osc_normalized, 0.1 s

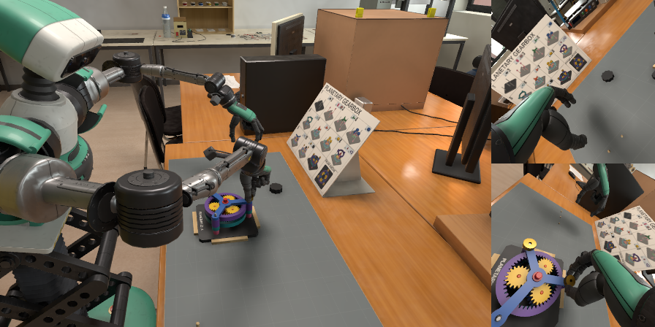R 558 0 827, 0 -1 -100, 34 94 -1, 16, tips 15 32 124, 24 62 125, 7 62 124, -10 40 61, -21 40 55. L 596 296 862, 0 0 -100, -96 28 0, 67, tips 15 -6 124, 24 -88 125, 6 -87 125, -10 -40 66, -21 -39 60. Base. Camera 401 -784 1377, 16 86 -49, 98 -17 2

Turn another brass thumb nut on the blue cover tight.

[0.000, 0.000, 0.000, 0.007, -0.007, -0.218, 0.99, -0.002, -0.015, 0.016, -0.002, 0.016, 0.006, -0.001, 0.009, 0.012, 0.000, 0.000, 0.000, 0.000, 0.000, 0.000, 0.000, 0.000, 0.000, 0.000, 0.000, 0.000, -0.38, 0.000, 0.000, 0.000, 0.000, 0.000, 0.000, 0.000, 0.000, 0.000, 0.000, 0.000, 0.000, 0.000, 0.000, 0.000, 0.000, 0.000, 0.000]
